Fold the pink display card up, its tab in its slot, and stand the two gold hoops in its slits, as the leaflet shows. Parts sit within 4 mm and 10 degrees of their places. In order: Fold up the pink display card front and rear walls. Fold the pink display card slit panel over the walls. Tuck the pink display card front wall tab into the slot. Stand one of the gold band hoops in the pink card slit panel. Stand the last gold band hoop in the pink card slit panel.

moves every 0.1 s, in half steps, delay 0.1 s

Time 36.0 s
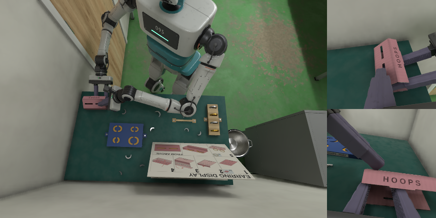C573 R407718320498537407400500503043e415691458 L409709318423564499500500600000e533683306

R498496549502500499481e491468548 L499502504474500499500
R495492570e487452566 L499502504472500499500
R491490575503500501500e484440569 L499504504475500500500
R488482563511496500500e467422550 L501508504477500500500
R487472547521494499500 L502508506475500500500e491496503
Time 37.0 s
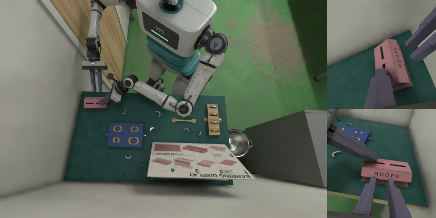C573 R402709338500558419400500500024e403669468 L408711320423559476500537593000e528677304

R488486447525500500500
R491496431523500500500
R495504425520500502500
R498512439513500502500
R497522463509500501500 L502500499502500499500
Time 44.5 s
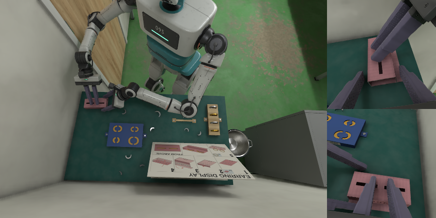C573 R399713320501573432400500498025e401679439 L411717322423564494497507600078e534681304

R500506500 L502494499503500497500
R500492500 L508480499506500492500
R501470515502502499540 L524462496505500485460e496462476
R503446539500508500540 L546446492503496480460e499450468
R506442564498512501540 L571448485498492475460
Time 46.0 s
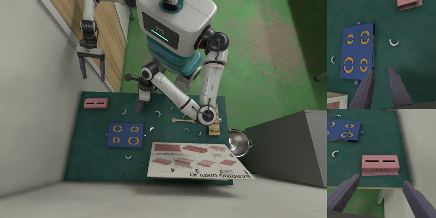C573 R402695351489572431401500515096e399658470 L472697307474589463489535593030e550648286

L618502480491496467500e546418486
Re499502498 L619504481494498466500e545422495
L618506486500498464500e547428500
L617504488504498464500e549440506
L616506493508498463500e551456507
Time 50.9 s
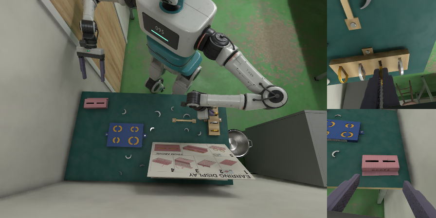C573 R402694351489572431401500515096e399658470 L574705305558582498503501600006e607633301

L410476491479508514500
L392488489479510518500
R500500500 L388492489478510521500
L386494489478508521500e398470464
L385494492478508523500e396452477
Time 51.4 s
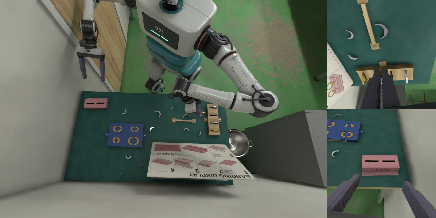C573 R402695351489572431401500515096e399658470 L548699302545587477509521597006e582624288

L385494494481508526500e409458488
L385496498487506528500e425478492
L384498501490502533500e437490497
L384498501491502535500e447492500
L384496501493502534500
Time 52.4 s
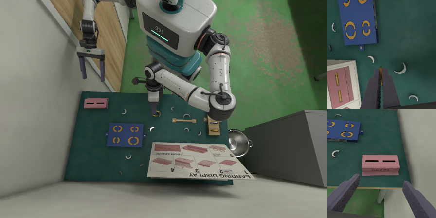C573 R402695351489572431401500515096e399658470 L483697304492591459494541591006e545619287

L385498517509502531500
L386500519509504531500
L386502519509504531500
L387502521511504530500
L388506525514508527500
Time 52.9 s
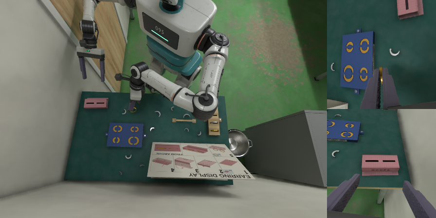C573 R402695351489572431401500515096e399658470 L451697309466588467486530594006e533626289

L389510527518512526500
L389510529521514524500
L392512530521514522500
L394514529519512523500e466536516
L399512527519512523500
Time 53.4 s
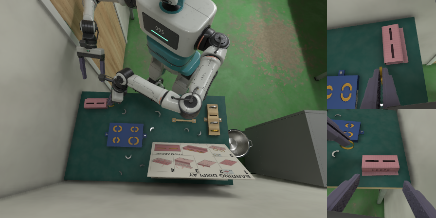C573 R402695351489572431401500515096e399659470 L420700318445583488493510599006e523636293

L424508520514510516500
L453504510508506512500
L480504503
hold
hold
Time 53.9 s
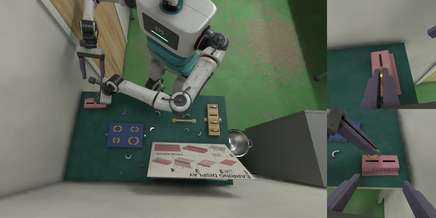C573 R402695351489572431401500515096e399659470 L405701322436577499498500600006e519642296

hold
hold
L499502498
hold
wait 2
L487502498
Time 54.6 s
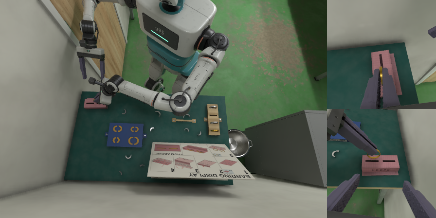C573 R402695351489572431401500515096e399659470 L405702322436577499498500600006e519642296

L470504500
L449508501
L436512499
L449514499
L470512500
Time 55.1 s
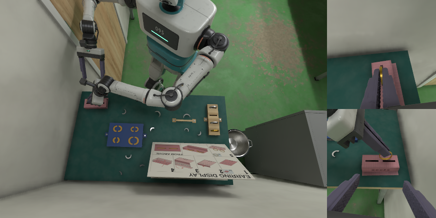C573 R402695351489572431401500515096e399659470 L393704322436577499498500600006e508644304

L487508498
L496506499
L499508498
L500510500
hold
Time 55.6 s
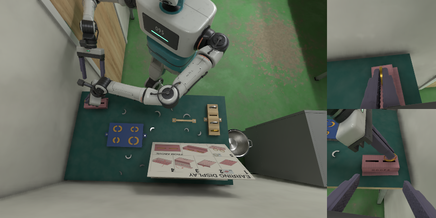C573 R402695351489572431401500515096e399659470 L391706322435576499498500600006e507645305

hold
L500502500
L500496500
L500494500
L501496502
L501502502
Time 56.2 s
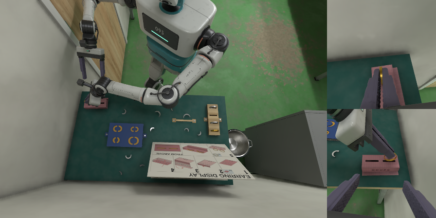C573 R402695351489572431401500515096e399659470 L391705322436577499498500600006e507645305

L500504500
L500508500
L500510500
hold
hold
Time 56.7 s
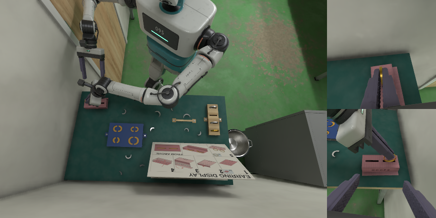C573 R402695351489572431401500515096e399659470 L391707322436577499498500600006e507646306

hold
L500500500
L500502500
L500510500
L500520500
L500524500
L500522500500500500522
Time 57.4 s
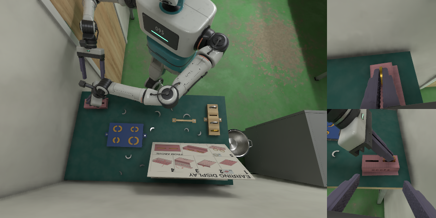C573 R402695351489572431401500515096e399659470 L391710322436577499498500600006e507648306

L500514500
hold
hold
hold
hold
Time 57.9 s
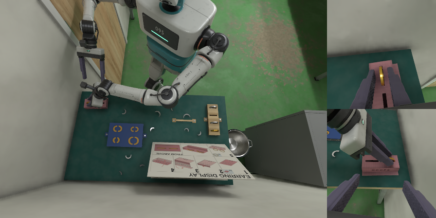C573 R402695351489572431401500515096e399659470 L391712322436577499498500600028e507649306

hold
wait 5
L511486500
L527472499500500500503
L551456495
L573446489497498497500
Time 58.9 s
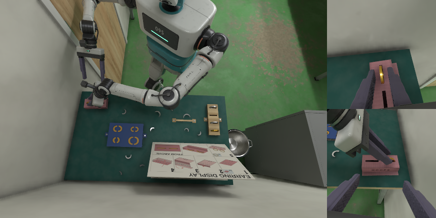C573 R402695351490572431401500515096e399659470 L395708322436577499498500600028e512645301

L589456475490492489500e555446457
Re501494502 L599474463484488480500
L605484454481488477500
L608488451481488475500
L610494451481486475500
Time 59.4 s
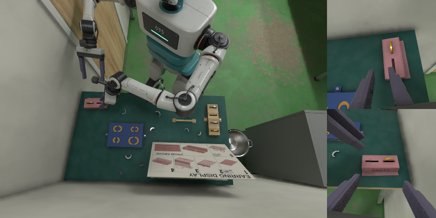C573 R402695351489572431401500515096e399658471 L421699313447583483491514599031e526632292

L610492452481488475500
L611494454482490474500
L612496458486492473500
L613500460490496472500
L614502462491498469500
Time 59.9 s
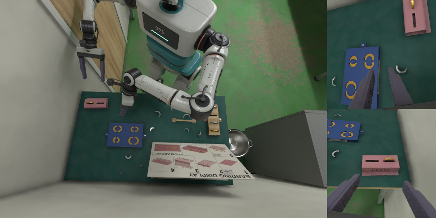C573 R402695351490572431401500515096e399658471 L452697301469589466487532594031e539624288

L615502466491496469500
L616502468491496469500e549480493
L617504471493498468500e549482495
L617504476495498468500e550482497
L619504481499498468500
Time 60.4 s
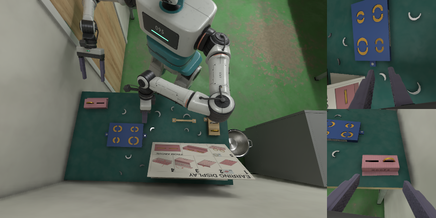C573 R402695351490572431401500515096e399658471 L483697292494591459495541591031e554620286

L621504487505498466500
L620504492509498465500
L621504493509498465500
L621506493507498466500
L617506490509498465500
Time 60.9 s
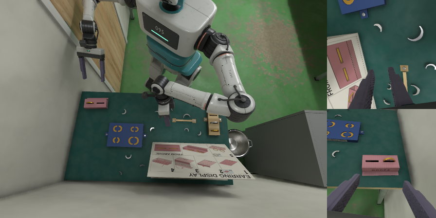C573 R402695351490572431401500515096e399658470 L516698289522590463506536593031e571620286

L617508488515496469500e563508512
L616512487520492474500e576512518
L615514483524490477500e580520523
L610514480524490479500
L607514479524490479500
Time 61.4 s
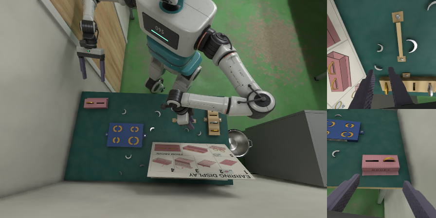C573 R402695351490572431401500515096e399658471 L548701285546587481508517598031e592625292

L601514479522490479500
L577510483516494484500
L547506490509496490500
L521502495504498494500
hold
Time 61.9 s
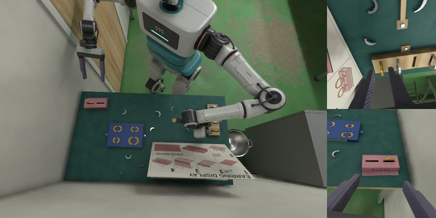C573 R402695351489572431401500515096e399658470 L569704281558582499502500600031e601629296

hold
hold
L506510500
L515522499
L521534499
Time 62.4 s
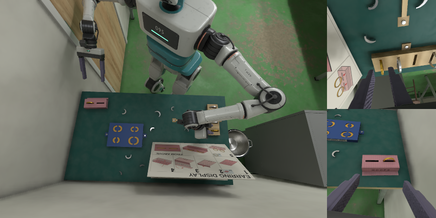C573 R402695351489572431401500515096e399658470 L570706281559581498502500600031e602630297

L523540498
L517534500
L509526501
L502514499
L499504498
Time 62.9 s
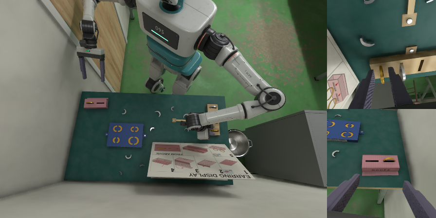C573 R402695351489572431401500515096e399658470 L574714281559581499502500600031e603633298

hold
L500500500500500500469
hold
hold
hold
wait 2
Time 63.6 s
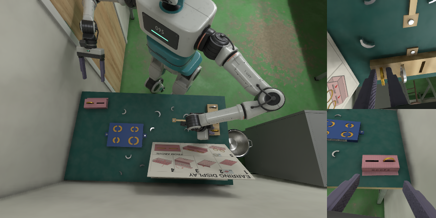C573 R402695351489572431401500515096e399658470 L574715281559581499502500600006e603633297

hold
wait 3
L500484500
L498464501
L491444503e508484506
L479434505497502503500e496478501
